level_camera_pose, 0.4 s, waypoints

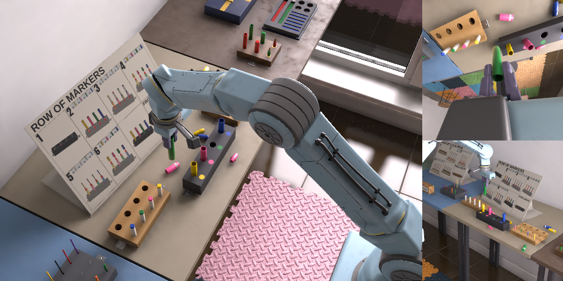R -100 1001 772, -2 100 0, 54 1 84, 16. Base. Camera 1207, 0 79 61, 100 0 0
R475750443498600500554501584016 B500500500

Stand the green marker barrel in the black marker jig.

R497759466499600500561501580000
